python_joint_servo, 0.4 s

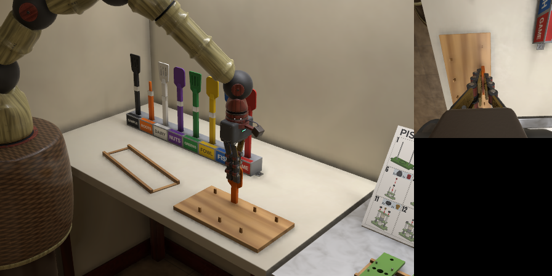R joints 51 37 26 72 0 45 -140, 458 -523 107, 0 1 -100, 100 -1 0, 3. Torso joints 281. Base. Camera -670 -1440 889, 67 61 -42, 67 -74 0
arm.servo_j([0.887, 0.644, 0.458, 1.263, 0.004, 0.779, -2.451])
arm.gripper.move(0.003)
torso.move(0.281)
base.move(0.000, 0.000, 0.000)

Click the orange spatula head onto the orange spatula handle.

arm.servo_j([0.859, 0.554, 0.448, 1.316, 0.003, 0.825, -2.422])
arm.gripper.move(0.000)
